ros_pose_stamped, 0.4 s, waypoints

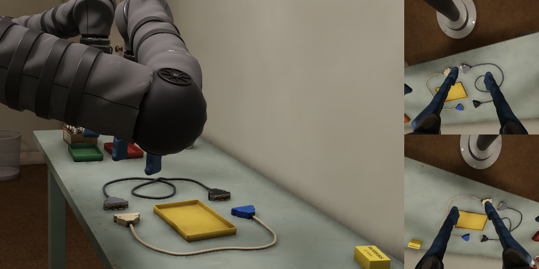R 444 -97 166, 1 9 -100, -40 91 8, 68. L 445 149 166, -1 -9 -100, 49 87 -8, 68. Camera 68 -1027 460, 47 85 -24, 88 -47 6
right_pose: {position: {x: 0.4438, y: -0.0966, z: 0.1657}, orientation: {x: -0.204, y: 0.978, z: 0.043, w: 0.014}}
right_gripper: {position: 0.0677}
left_pose: {position: {x: 0.4450, y: 0.1488, z: 0.1660}, orientation: {x: 0.251, y: 0.967, z: -0.045, w: 0.004}}
left_gripper: {position: 0.0684}

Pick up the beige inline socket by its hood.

right_pose: {position: {x: 0.4553, y: -0.0713, z: 0.1179}, orientation: {x: 0.246, y: 0.968, z: 0.058, w: -0.003}}
left_pose: {position: {x: 0.4609, y: 0.1374, z: 0.1167}, orientation: {x: -0.174, y: 0.983, z: -0.055, w: -0.015}}
